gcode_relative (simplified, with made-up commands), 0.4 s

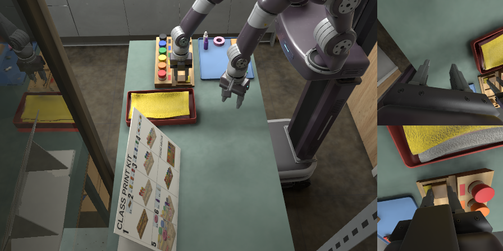R 547 -48 42, 1 1 -100, 100 -7 0, 36. L 379 222 170, -1 0 -100, 78 -63 -1, 50. Base. Camera 620 1000 1120, -6 -58 -81, -99 10 0

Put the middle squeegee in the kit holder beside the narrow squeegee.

T1 G91 G1 X-0.5 Y0.2 Z6.4 A0.0 B0.0 C0.0 S51.2
